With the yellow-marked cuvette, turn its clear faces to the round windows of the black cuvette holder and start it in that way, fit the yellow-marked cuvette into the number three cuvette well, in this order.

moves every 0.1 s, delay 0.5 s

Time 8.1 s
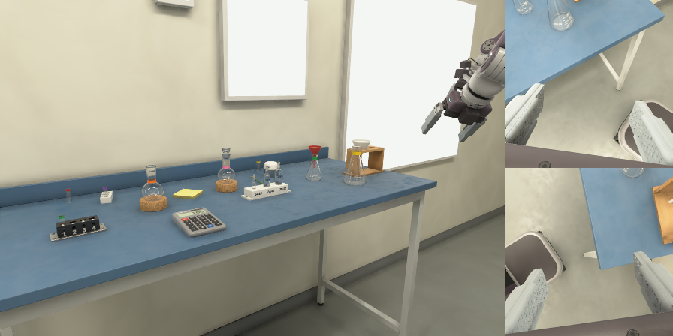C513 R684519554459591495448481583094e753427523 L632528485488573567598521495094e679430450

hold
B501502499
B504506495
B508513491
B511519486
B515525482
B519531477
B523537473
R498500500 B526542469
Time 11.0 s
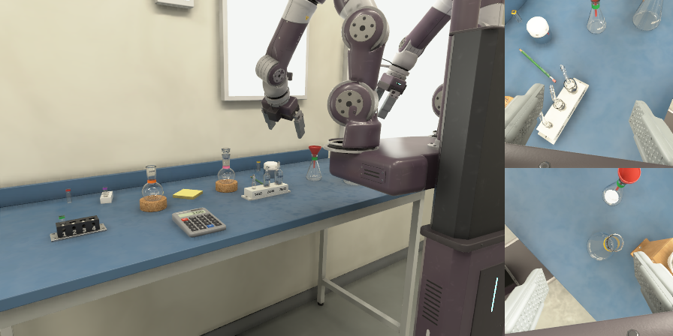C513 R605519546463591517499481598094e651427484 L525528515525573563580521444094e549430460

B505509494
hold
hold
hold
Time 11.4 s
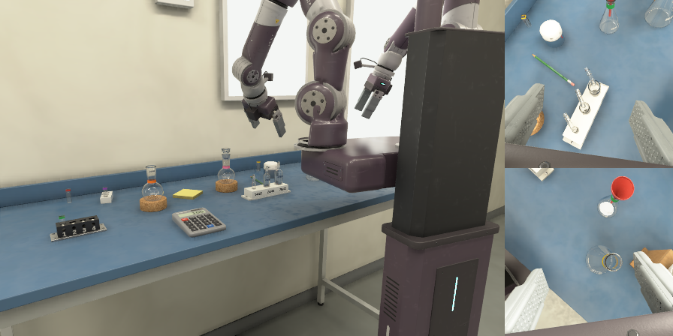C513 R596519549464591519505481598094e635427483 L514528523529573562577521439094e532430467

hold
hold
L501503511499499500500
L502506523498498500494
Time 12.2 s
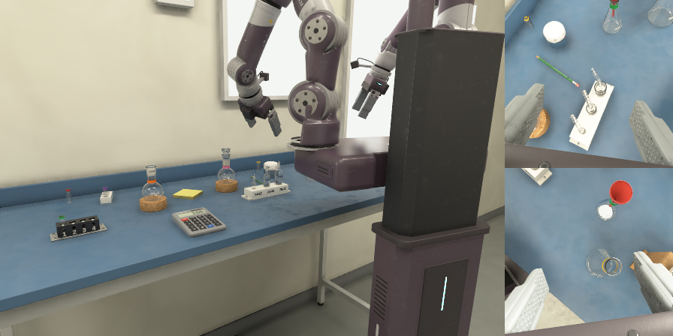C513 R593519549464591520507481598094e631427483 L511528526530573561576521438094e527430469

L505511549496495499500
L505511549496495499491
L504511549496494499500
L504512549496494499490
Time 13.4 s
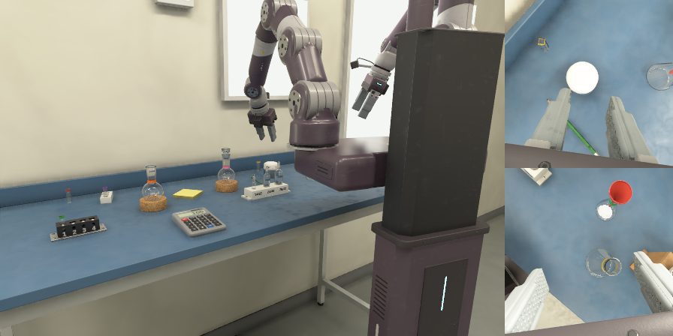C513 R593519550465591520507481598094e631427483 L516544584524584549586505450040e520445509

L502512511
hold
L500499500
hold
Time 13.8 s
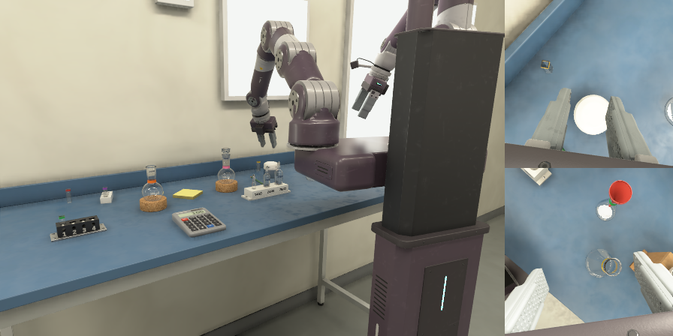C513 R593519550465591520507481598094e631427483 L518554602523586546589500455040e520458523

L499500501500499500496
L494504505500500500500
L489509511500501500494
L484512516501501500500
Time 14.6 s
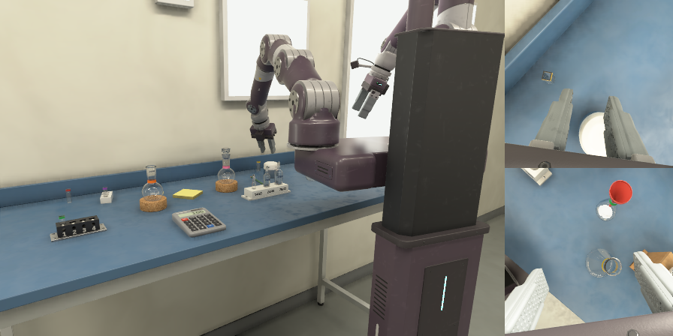C513 R593519550464591520507481598094e631427483 L517561608523586546590500456030e519467529

L495518513
L500515509
L502511506
hold
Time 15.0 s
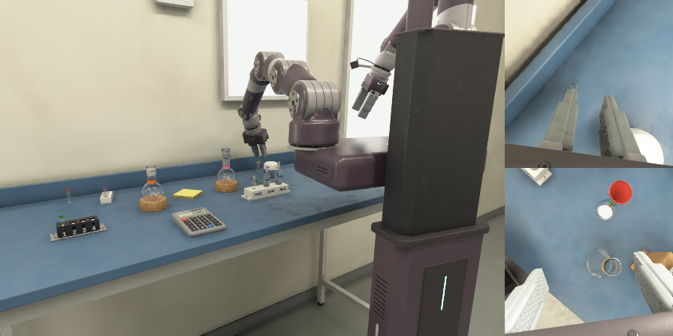C513 R593519550464591520507481598094e631427483 L509567616524586546589500454027e515479534

L501501500
hold
L501499499500500500482
hold
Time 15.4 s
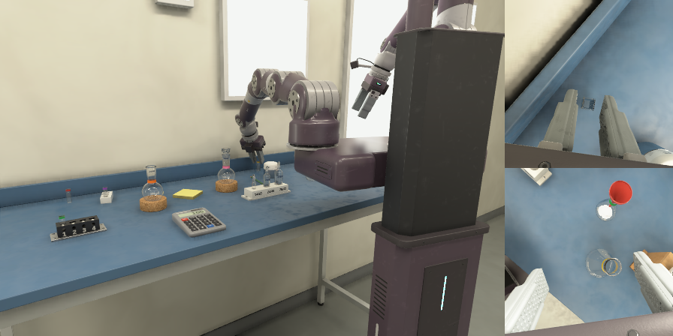C513 R593519550464591520507481598094e631427483 L507574621524586546589500454027e513492537

hold
L500499499
hold
L500499499500500500496
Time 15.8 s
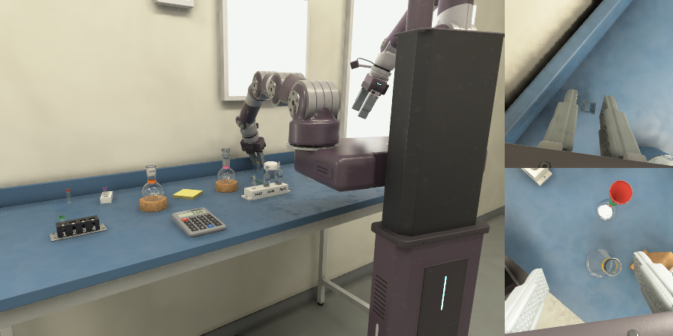C513 R593519550464591520507481598094e631427483 L507576622524586546589500454027e513494537

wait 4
L501498498
hold
hold
hold
L499489495
L498478490
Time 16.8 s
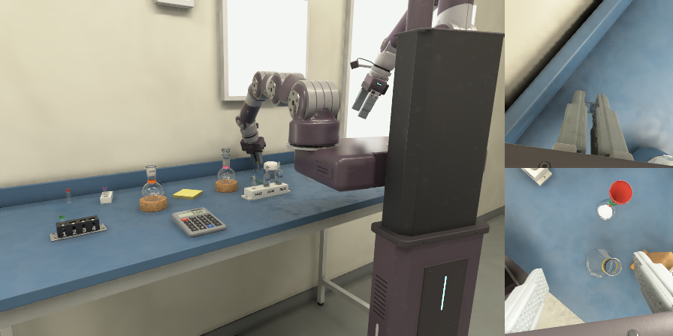C513 R593519550464591520507481598094e631427483 L507576622524586546589500454011e513494537

L495468482
L492463475
L487461469499499500500
L482463465499498500500
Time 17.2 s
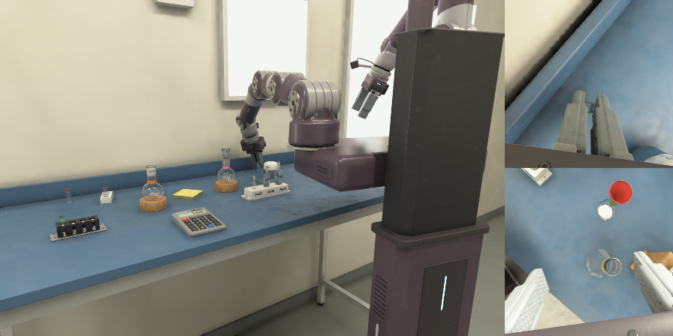C513 R593519550464591520507481598094e631427483 L508575621524586546589500454011e513493537

L478464463499496500500
L476467461499494500500
L475469460499492500500
L474471460499492500500
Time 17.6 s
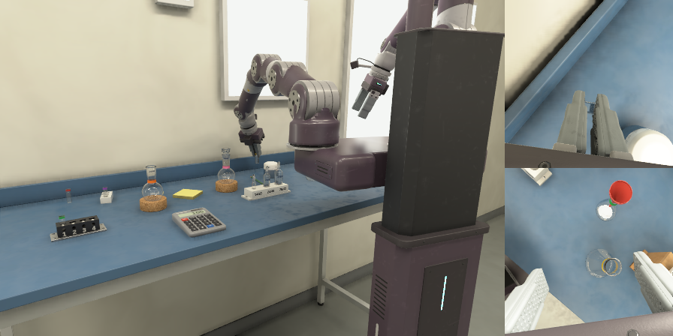C513 R593519550464591520507481598094e631427483 L506565616524585547589500454011e512478533

L473474458499492500500
L472478457499491500500
L471482456499490500500
L470486455499490500500
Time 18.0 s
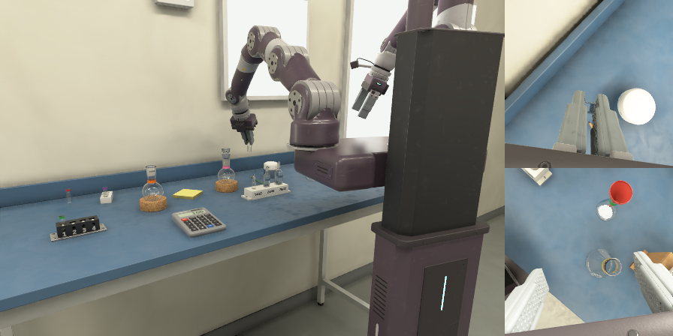C513 R593519550464591520507481598094e631427483 L498550602521585548591501459011e510460521

L469490454499490500500
L468494453499490499500
L468497453499490500500
L469500454499490500500
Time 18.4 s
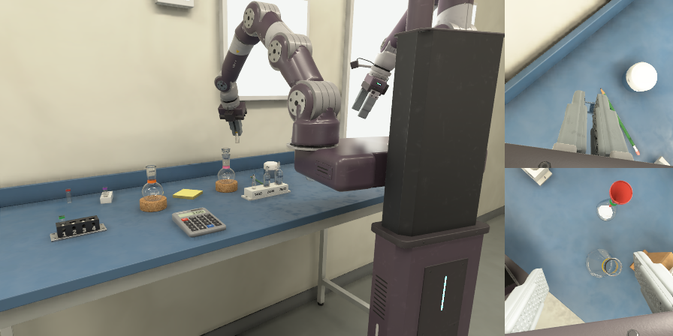C513 R593519550464591520507481598094e631427483 L484537582514585551596501472011e508448507

L469501454499489500500
L468500453499489500500
L468500453499489500500
L469501454499489500500
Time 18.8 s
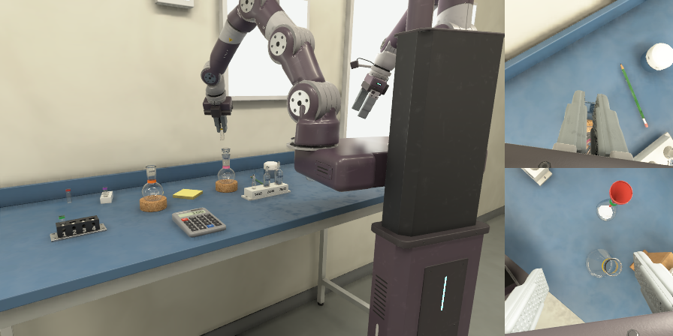C513 R593519550464591520507481598094e630427483 L471533563507585552599500487011e505441495

L468501453499489501500
L468500454499489501500
L468500453499489500500
L468500453499489500500
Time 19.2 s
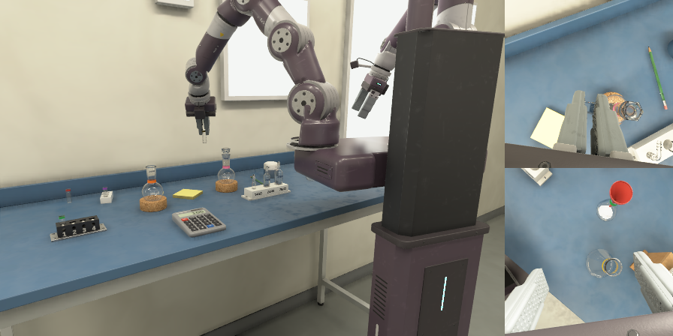C513 R593519549464591520507481598094e630427483 L457533544499585553600500502011e502439485

L468500454499489500500
L469501454499489501500
L468503453499489501500
L469506454500490500500
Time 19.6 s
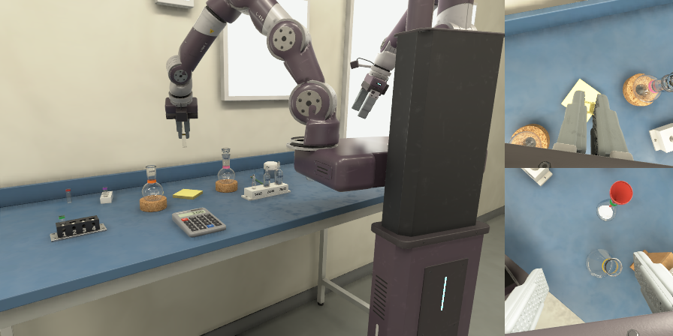C513 R593519549464591520507481598094e630427483 L443533524491585551598500518011e497440477

L470509454500491500500
L470512454499491501500
L470515455499491501500
L471518456499491501500
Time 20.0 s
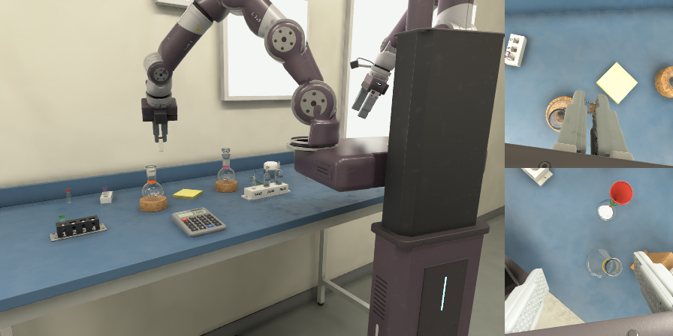C513 R593519549464591520507481598094e630427483 L429534504483586549594500533011e492442468

L473521457500493501500
L474524458500494501500
L475528460
L477531463
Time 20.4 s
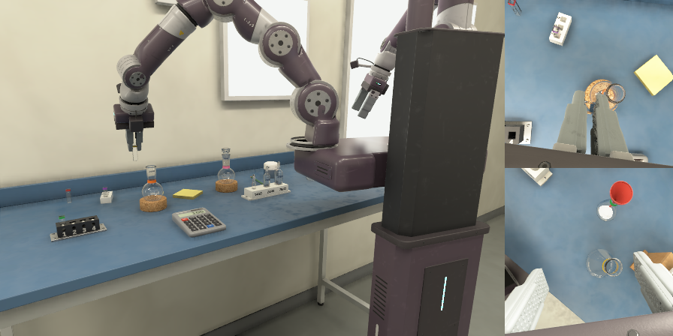C513 R593519549464591520507481598094e630427483 L415537484477586546589500545011e484448460

L482532471
L487532479
L493525487
L497518493
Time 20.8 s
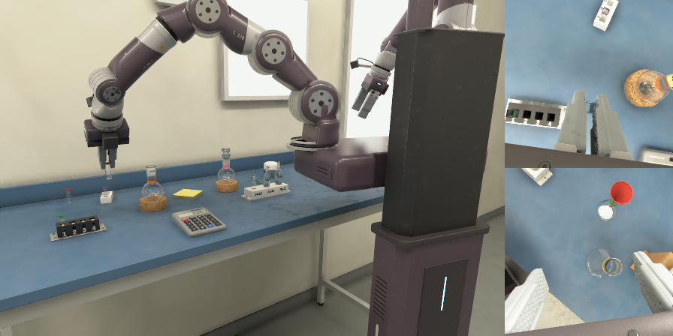C513 R593519549464591520507481598094e630427483 L403546466472586544584500554011e475459451

L499509497
hold
hold
hold
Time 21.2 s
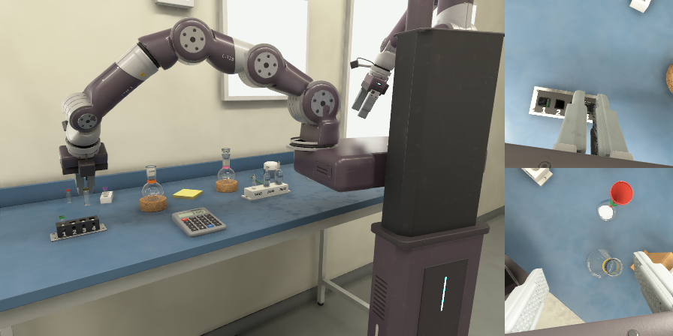C513 R593518549464591520507481598094e630427483 L394560453472586543584500555011e468474443

hold
L501499501
L501499502
hold
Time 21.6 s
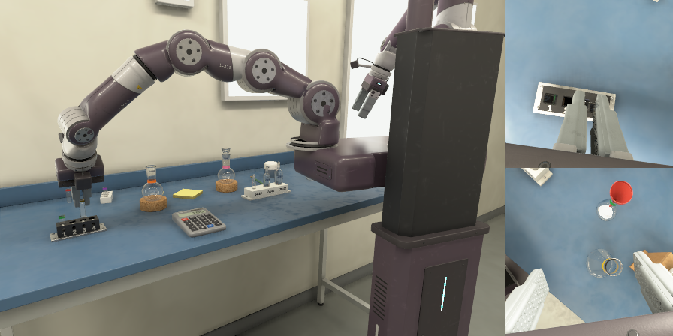C513 R593519549465591520507481598094e630427483 L393565451471586543583500555011e466479442

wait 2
L500500500
L498501500500499500500
L498501500
L499501500
L500501500
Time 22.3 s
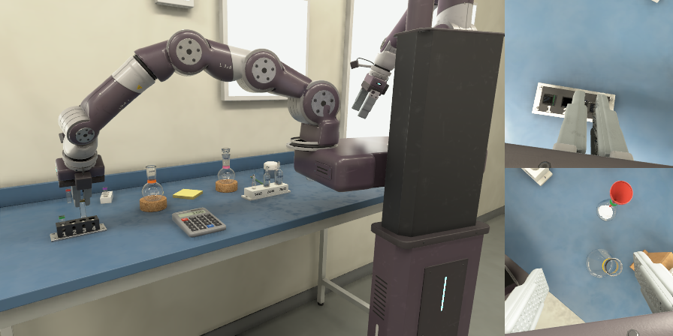C513 R593519549465591520507481598094e630427483 L393565452471586543583500555011e466479442

L501502501
L501502501
L501502500
L501502500
